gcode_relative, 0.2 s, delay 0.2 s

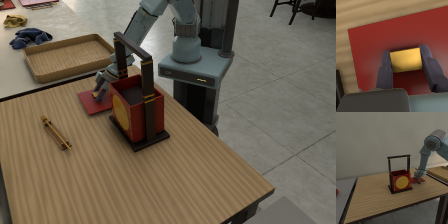R 586 -184 33, 52 -38 -77, -59 -81 0, 36. Base. Camera 1318 463 676, -72 -33 -61, -41 91 0

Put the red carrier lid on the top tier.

G91 G1 X-0.4 Y-0.1 Z11.8 A0.0 B0.0 C0.0 S25.8
